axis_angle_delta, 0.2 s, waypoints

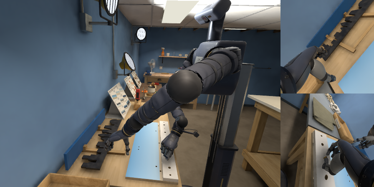R 258 172 43, 17 3 -98, 50 86 12, 3, tips 18 31 107, 19 56 108, 6 43 69, -10 41 61, -21 40 55. L 522 239 123, 0 0 -100, -94 34 0, 84, tips 15 3 124, 21 -96 125, 4 -96 125, -13 -97 122, -28 -97 106. Base. Camera 375 884 614, 7 -96 -27, -100 -8 4

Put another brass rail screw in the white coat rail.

right position: 0.0 0.0 0.0; rotation: -0.88 0.45 -0.16 0.1; gripper: 1.0; thumb: -0.1 -0.2 0.0; index: -0.1 0.8 0.0; middle: 0.0 0.0 0.4; ring: 0.0 0.0 0.2; little: 0.0 0.0 0.2
left position: 0.0 0.0 0.0; thumb: 0.0 0.1 0.0; index: 0.0 0.0 0.0; middle: 0.0 0.0 0.0; ring: 0.0 0.0 0.0; little: 0.0 0.1 0.0
base: 0.0 0.0 0.0
